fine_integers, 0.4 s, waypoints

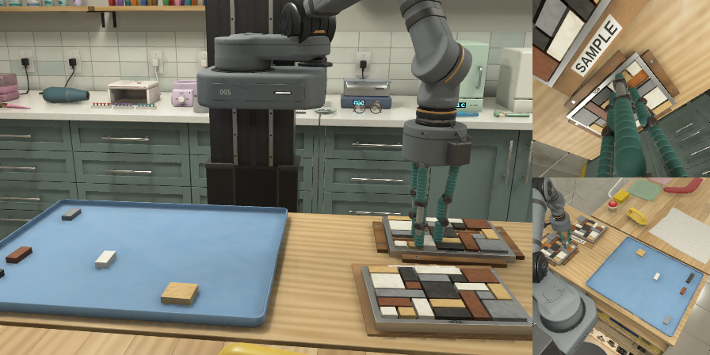R 443 385 33, 1 0 -100, 0 -100 0, 31. Base. Camera 1324 215 406, -95 -12 -30, -12 99 0
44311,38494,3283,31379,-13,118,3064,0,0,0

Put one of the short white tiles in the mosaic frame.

44317,38494,3269,31380,-15,133,4564,0,12,0
